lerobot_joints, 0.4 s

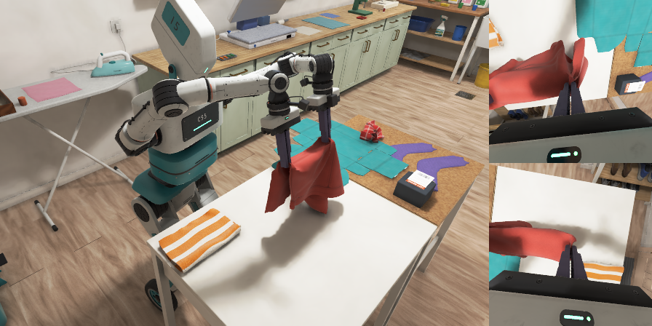R joints 137 6 -116 71 -54 84 65, 524 -30 470, 27 -5 -96, -18 -98 0, 4. L joints 120 33 -93 76 103 -96 -146, 563 190 469, 27 -5 -96, 18 98 0, 4. Torso joints 323. Base. Camera 903 -832 1099, -45 67 -59, 82 58 3
{"right_j1.pos": 137.0, "right_j2.pos": 5.6, "right_j3.pos": -116.2, "right_j4.pos": 70.5, "right_j5.pos": -54.3, "right_j6.pos": 84.2, "right_j7.pos": 64.9, "right_grip.pos": 3, "left_j1.pos": 120.4, "left_j2.pos": 32.8, "left_j3.pos": -93.0, "left_j4.pos": 75.8, "left_j5.pos": 102.8, "left_j6.pos": -95.8, "left_j7.pos": -146.3, "left_grip.pos": 3, "t1.pos": 323.3, "forward.pos": 0.0, "left.pos": 0.0, "turn_left.pos": 0.0}

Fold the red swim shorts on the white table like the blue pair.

{"right_j1.pos": 137.1, "right_j2.pos": 5.5, "right_j3.pos": -116.2, "right_j4.pos": 70.5, "right_j5.pos": -54.3, "right_j6.pos": 84.3, "right_j7.pos": 65.0, "right_grip.pos": 4, "left_j1.pos": 120.4, "left_j2.pos": 32.8, "left_j3.pos": -93.0, "left_j4.pos": 75.9, "left_j5.pos": 102.8, "left_j6.pos": -95.9, "left_j7.pos": -146.3, "left_grip.pos": 0, "t1.pos": 323.4, "forward.pos": 0.0, "left.pos": -0.2, "turn_left.pos": 0.0}
